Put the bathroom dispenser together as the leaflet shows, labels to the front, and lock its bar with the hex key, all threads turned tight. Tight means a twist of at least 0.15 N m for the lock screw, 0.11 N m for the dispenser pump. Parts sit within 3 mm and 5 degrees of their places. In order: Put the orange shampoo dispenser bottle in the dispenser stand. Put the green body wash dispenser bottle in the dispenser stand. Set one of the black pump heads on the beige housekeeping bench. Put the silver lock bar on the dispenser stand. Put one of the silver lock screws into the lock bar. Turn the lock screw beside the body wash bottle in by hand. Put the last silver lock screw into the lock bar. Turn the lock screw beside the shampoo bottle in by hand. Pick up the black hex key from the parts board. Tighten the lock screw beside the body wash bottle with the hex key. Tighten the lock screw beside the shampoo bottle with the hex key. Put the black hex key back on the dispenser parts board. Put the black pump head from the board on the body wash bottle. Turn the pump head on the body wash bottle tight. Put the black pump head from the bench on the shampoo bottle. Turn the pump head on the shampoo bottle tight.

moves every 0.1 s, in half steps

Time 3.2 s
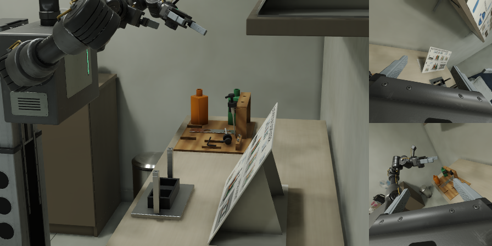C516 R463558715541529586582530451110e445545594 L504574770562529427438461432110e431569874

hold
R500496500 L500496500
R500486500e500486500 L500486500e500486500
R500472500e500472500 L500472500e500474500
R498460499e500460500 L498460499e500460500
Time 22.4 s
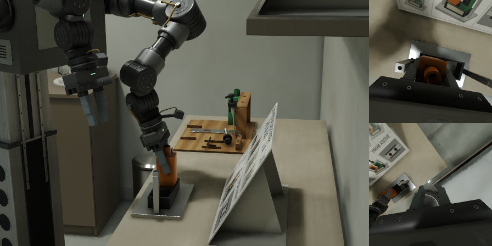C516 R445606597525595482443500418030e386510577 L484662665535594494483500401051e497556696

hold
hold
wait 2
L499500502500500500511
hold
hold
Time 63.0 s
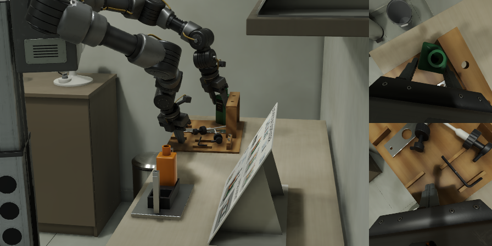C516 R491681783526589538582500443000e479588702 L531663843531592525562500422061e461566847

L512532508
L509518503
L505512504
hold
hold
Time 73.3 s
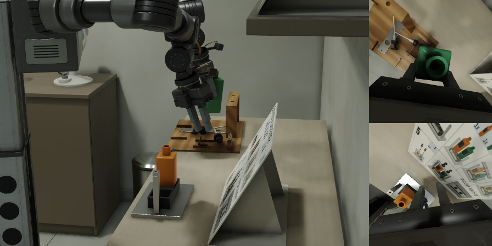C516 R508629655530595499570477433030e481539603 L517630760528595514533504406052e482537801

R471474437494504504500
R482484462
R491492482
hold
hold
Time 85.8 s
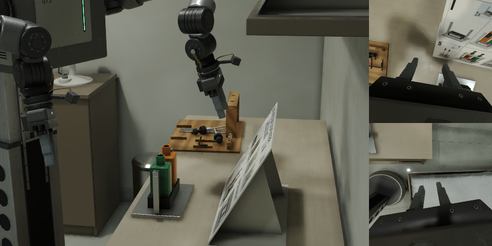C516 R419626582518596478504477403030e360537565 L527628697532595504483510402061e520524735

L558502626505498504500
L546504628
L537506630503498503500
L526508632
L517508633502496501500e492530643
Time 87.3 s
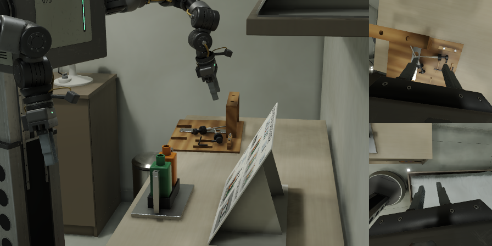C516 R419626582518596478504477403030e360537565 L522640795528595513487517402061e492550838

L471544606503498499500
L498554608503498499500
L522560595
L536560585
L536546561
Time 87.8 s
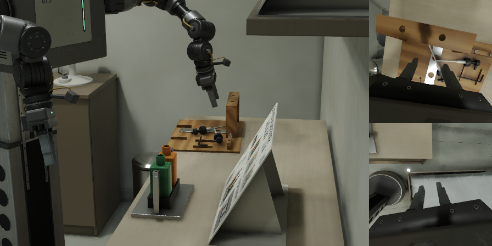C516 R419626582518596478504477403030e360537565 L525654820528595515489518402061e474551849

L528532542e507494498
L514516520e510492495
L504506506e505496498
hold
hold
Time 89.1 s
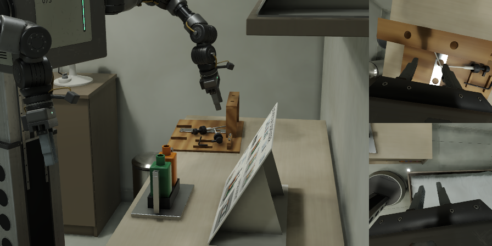C516 R419626582518596478504477403030e360537565 L527657823528595514489518402061e475551849

L503498499
L507498498
L514500496e518494490
L520500496
L525500496
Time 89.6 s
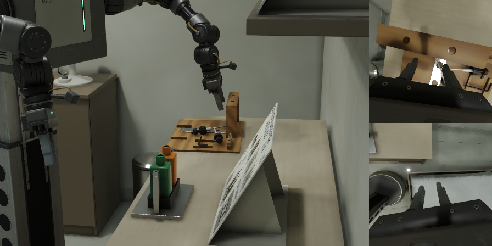C516 R419626582518596478504477403030e360536565 L531657823528595514489518402061e478550847

L528498493
L525500494
L523500495
L522500497
L522500497
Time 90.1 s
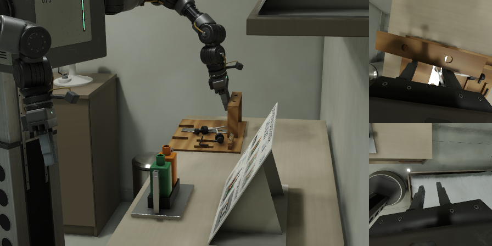C516 R418626582518596478504477403030e360537565 L536657822528595514489518402061e483550844

L525500496
L525500496
L522500497
L520500496
L520498496
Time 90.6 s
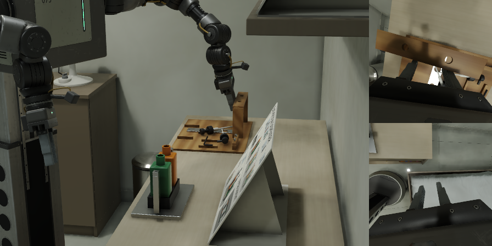C516 R419626582518596478504477403030e360537565 L542657821528595514488518402061e486550842

L518500498
L513500498
L507500498
L504500499
hold
hold
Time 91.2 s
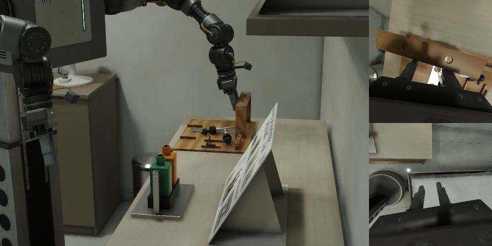C516 R418626582518596478504477403030e360537565 L544657820528595514488518402061e488550841

L496500499500496500464
L486502497499494502500
L472506495494486504500
L458514492489476507500
L447524482484462509500
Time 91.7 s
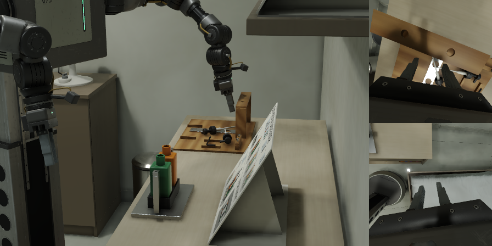C516 R419626582518596478504477403030e360537565 L538659819524596513501513401052e487550841

L442532471481450512500
L446534466480446516500
L454534467481448517500
L468526476485460512500
L478516484491474507500
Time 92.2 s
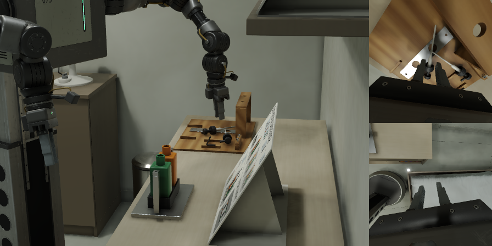C516 R419626582518596478504477403030e360537565 L527667812509600505540501408025e491551838

L487506493496486505500
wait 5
L499500502
hold
hold
hold
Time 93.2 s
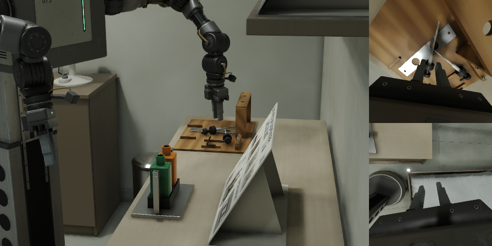C516 R419626582518596478504477403030e360537565 L526667811507600504543501410025e492552838

L500504500
L500510500499500497500
L500522500499498497500
L500532500
L503538499
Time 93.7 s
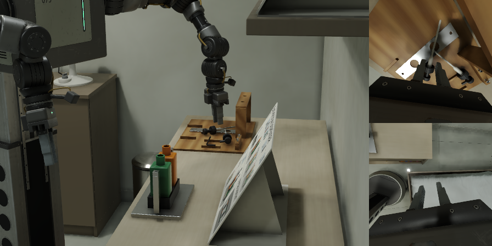C516 R419626582518596478504477403030e360537565 L526673811508600504544500410025e494553836

L504540499
L502536501
L502528501e508518488
L499516502
L499508502
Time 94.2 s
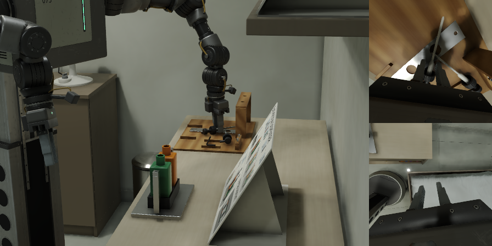C516 R419626582518596478504477403030e360537565 L526680812508600504544500410025e498557832

hold
hold
hold
L500500500500498500475
hold
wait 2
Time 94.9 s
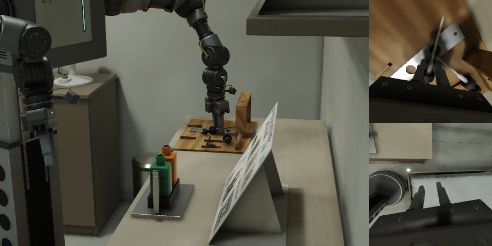C516 R419626582518596478504477403030e360537565 L527680811508600503545500411025e498557832

hold
hold
hold
hold
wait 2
L489494496
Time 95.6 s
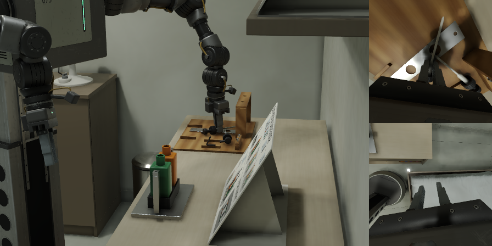C516 R419626582518596478504477403030e360537565 L526680811508600504545500411011e498557832

L474486489
L454472475
L435460460
L430450446
L436448433500498500500
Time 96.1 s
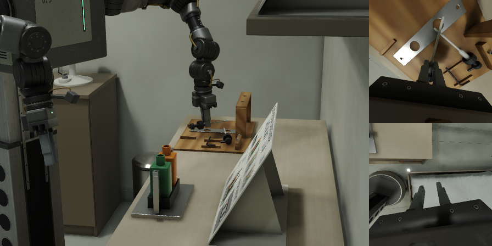C516 R419626582518596478504477403030e360537565 L513671802508600504545499411011e493553837

L464452415499494502500
L492458402499490502500
L517468385499488502500
L526478378501486503500
L522488370499484502500
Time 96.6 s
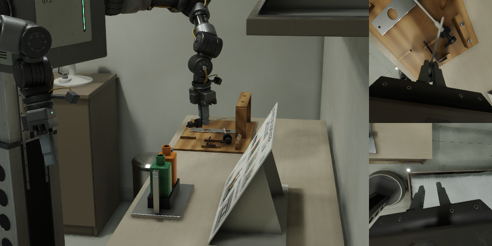C516 R419626582518596478504477403030e360537565 L513662775507600504554499416011e504556826

L514498369500484500500e582524380
L501514371500484500500
L490526376500484500500
L479542389500484500500
L476552405501484498500
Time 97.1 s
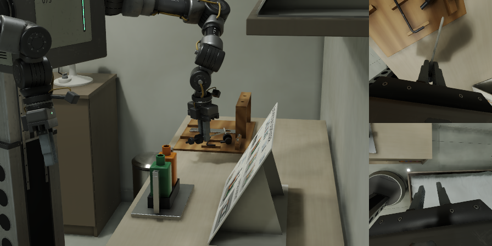C516 R419626582518596478504477403030e360537565 L511668745506600505565500424011e520565794

L476556428501488498500
L479552450500492500500
L488538475
L494524487498498499500
L497512497
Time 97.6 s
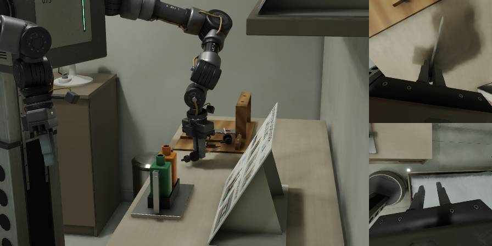C516 R419626582518596478504477403030e360537565 L507679735507600505569499428011e521575779

hold
hold
hold
L500502500
L502504501
L500508500
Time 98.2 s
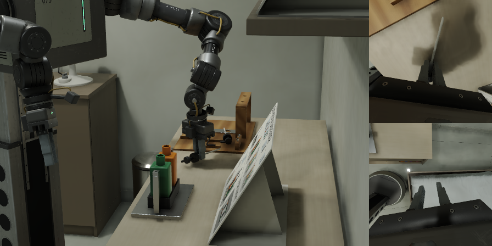C516 R419626582518596478504477403030e360537565 L507679735507600505569499428011e521576779

L500510500500498500500
L500510500
L501508498
L501508498
L500510500
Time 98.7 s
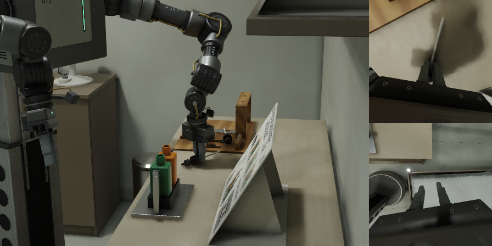C516 R419626582518596478504477403030e360537565 L507682735507600505570499428011e520577779

L500508500
L500500500
hold
L500500500
hold
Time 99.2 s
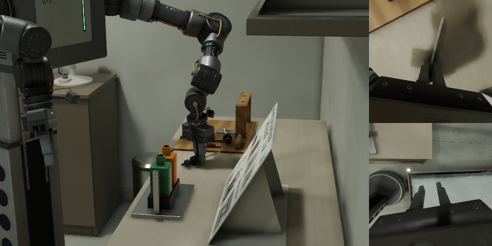C516 R419626582518596478504477403030e360537565 L507682735507600505570499428011e520578779

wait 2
L500500500502500501540
L500500500502500501540
L500500500500500500540
L499500502500500500533
hold
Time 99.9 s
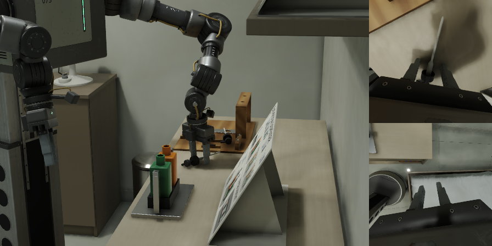C516 R419626582518596478504477403030e360537565 L507682735507600506570500428058e520578779

hold
L501498498
L501492498
L500482500
L506468508499504497500
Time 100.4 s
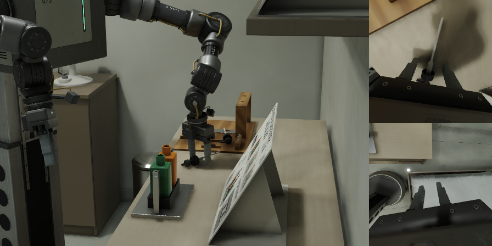C516 R419626582518596478504477403030e360537565 L507680735507600506570500428062e521577779

L514456520498510495500
L528448542497518490500
L541446563496526486500
L553452586498534480500
L559460599502538477500
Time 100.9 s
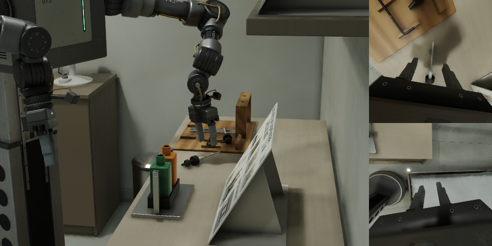C516 R419626582518596478504477403030e360537565 L516668747517598502555492417062e519567797

L554468612508538477500
L548474618513538481500
L534484620517538489500
L527492624516538497500
L514502624513538507500
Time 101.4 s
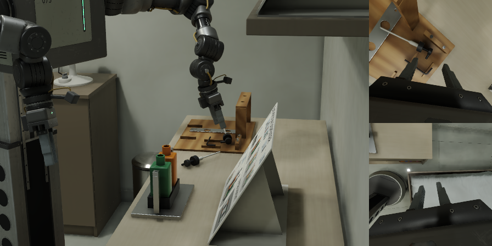C516 R419626582518596478504477403030e360537565 L527663776530595503524496403062e504558825

L505510627510538514500
L495518623505536517500
L490522619501536515500
L486524605499532510500
L485524592498528506500
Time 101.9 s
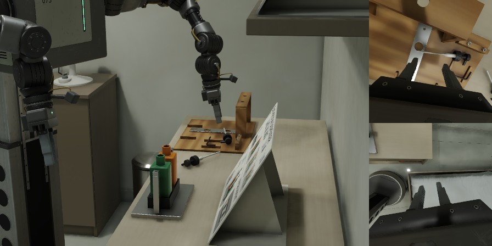C516 R419626582518596478504477403030e360537565 L526667807519598500493501400062e489551840

L487520567499520504500
L492512542499512502500
L497506516500506500500
hold
hold
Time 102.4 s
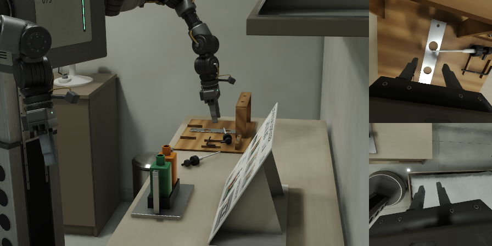C516 R419626582518596478504477403030e360537565 L524670817517598497482500402062e486549842

hold
hold
L500504500
L500510500
L502520501
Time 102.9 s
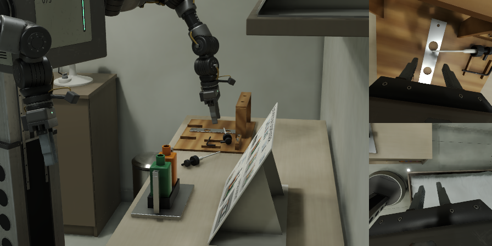C516 R419626582518596478504477403030e360537565 L524671817517598497482500402062e487550842

L504528499
L507536498
L507538498
L504532499
L503524499
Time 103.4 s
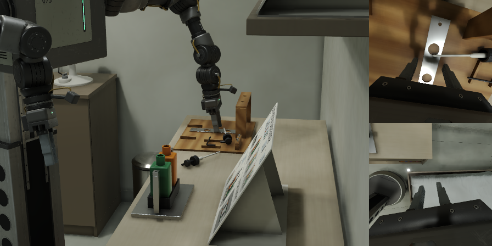C516 R419626582518596478504477403030e360537565 L526680817517598497482500402062e492555837

L502514501
L502506501
L500502500
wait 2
L500500500500500500460
L500500500500500500460
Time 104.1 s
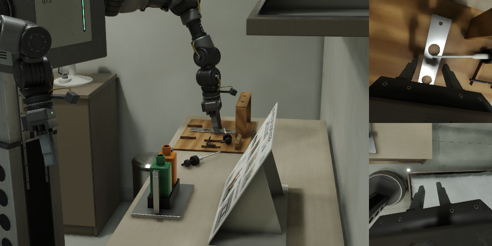C516 R419626582518596478504477403030e360537565 L526681817517598497482500402062e493556836

L500500500500500500460
L500500500500500500460
L500500500500500500460
L500500500500500500490
L500500500500500500490
L500500500500500500490
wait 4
L501500503500498500500
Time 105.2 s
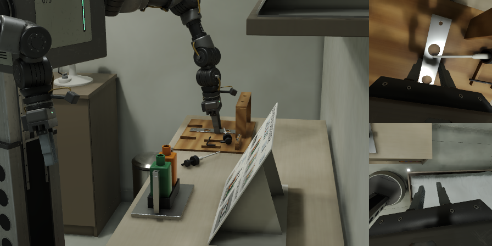C516 R419626582518596478504477403030e360537565 L526681816517598497482500402041e493556836

L502500507500494500500
L502498513500488500500
L501498522500482500500
L501496528500478500500
L500492530500476500500
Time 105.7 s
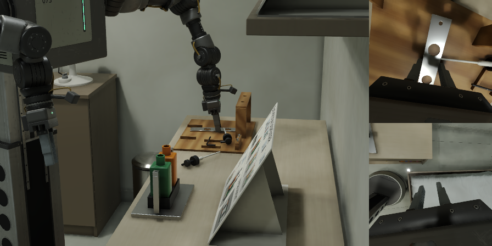C516 R419626582518596478504477403030e360537565 L526681821517598499496500400041e493555837

L500484525500478500500
L496476518500484500500
L486462504500490500500
L472450490
L451442470500498500500
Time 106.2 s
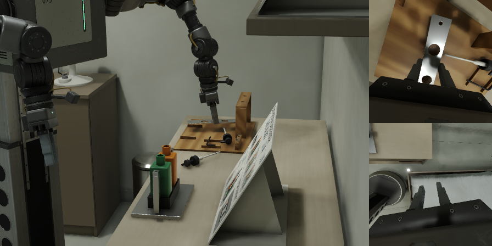C516 R419626582518596478504477403030e360537565 L523672823518598501507500400041e487550841

L431438455e452464534
L419438440500502500500e453472530
L419444427500506500500e463482521
L440450416500512500500
L467458406499518502500
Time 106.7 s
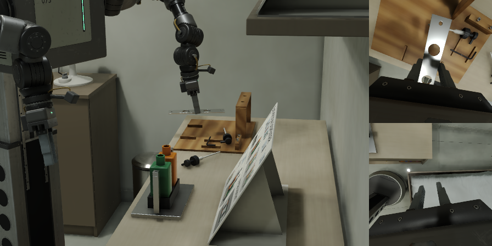C516 R418626582518596478504477403030e360537565 L505658805519598501501501400041e478544847

L502468397499526502500
L527474387499534502500
L543478377500538500500
L547480372500540500500
L542482367500540500500
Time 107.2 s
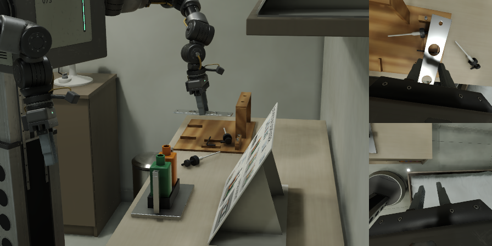C516 R419626582518596478504477403030e360537565 L512651775517598495470500404041e495552835

L534482366500540500500
L526482365500540500500e585526390
L518482362500540500500e581516382
L511482364500540500500
L503482363500540500500
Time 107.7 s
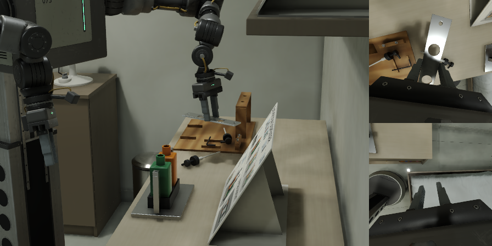C516 R419626582518596478504477403030e360537565 L517647741514598489439500421041e516559808

L493480362500540500500e554502370
L487482362500540500500e546486362
L480480362500540500500e536482360
L474480364500540500500e525474361
L464480367500542500500e515470361
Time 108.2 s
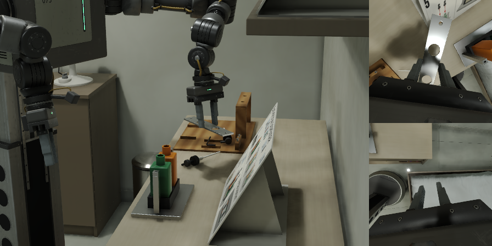C516 R419626582518596478504477403030e360537565 L513643706509599486415500447041e526556773

L457480368498542499500
L447480373498542499500
L439478377498544499500
L429478382500546500500
L424480389500544500500
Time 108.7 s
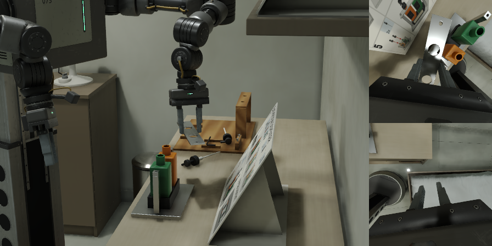C516 R419626582518596478504477403030e360537565 L498638674503599483401500483041e523552740

L423488399500542500500
L424498410500542500500e460494401
L437514431498534499500
L452524449498526499500
L470526470499516502500
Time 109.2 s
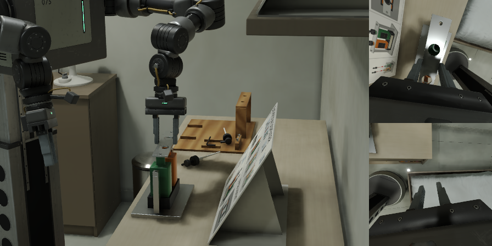C516 R418626581519596478504477403030e360537565 L481640655498599483401501514041e514553717

L486520487500508500500
L495512496
hold
hold
hold
L499500502
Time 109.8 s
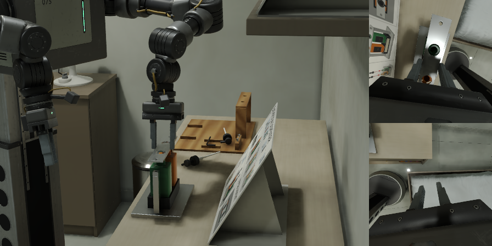C516 R419626582518596478504477403030e360537565 L480642654498599483401501515041e512555714

L499502504499502502500
L499506504
L499508502
L501510503
L499510502
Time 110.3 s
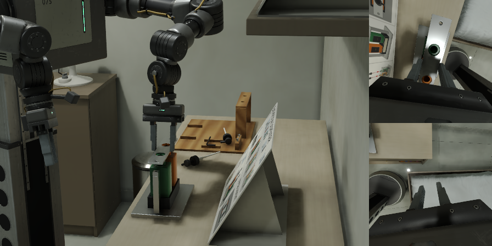C516 R419626582518596478504477403030e360537565 L480644655497598483401500516041e513557715

L500510500
L500510500
L500510500
L500510500
L498510499
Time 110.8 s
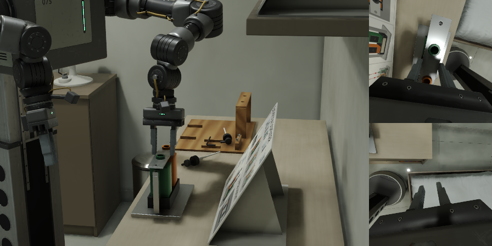C516 R419626582518596478504477403030e360537565 L480647655497599483401500516041e512559715

L498510499
L500510500
L502510501
L500510500
L499510502
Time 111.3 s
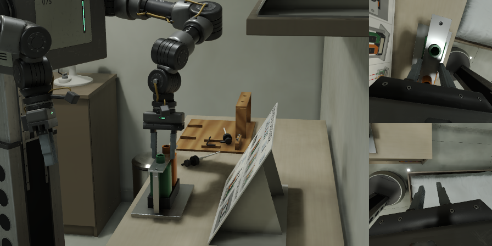C516 R419626582518596478504477403030e360537565 L480650655497598483401500516041e512561715

L499508502
hold
L500498500
hold
hold
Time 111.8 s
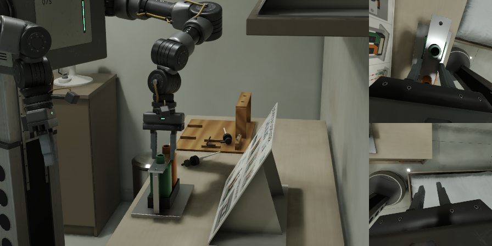C516 R419626582518596478504477403030e360537565 L480650655497598483401500516041e512561715

hold
hold
hold
L499500502500500500515
hold
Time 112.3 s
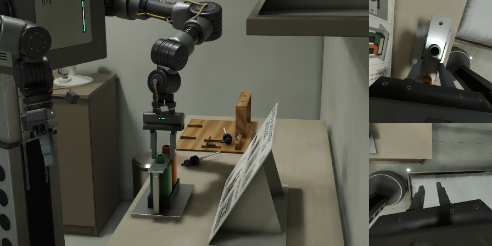C516 R419626582518596478504477403030e360537565 L480650655497598483401500516048e512561715

hold
L500500500
L500494500
L500480500
L503460503500496500500
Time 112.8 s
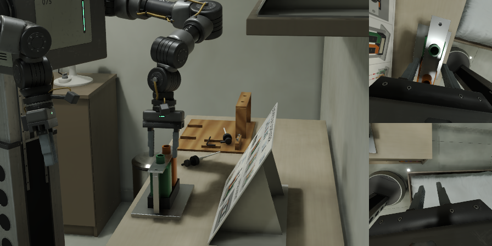C516 R419626582518596478504477403030e360537565 L480648655497598483401500516056e512560715

L511440506500492500500
L524428515500482500500
L543432528501466503500
Re500498500 L565448544499448502500e530444555
Re500500500 L585468559497434501500e534454571
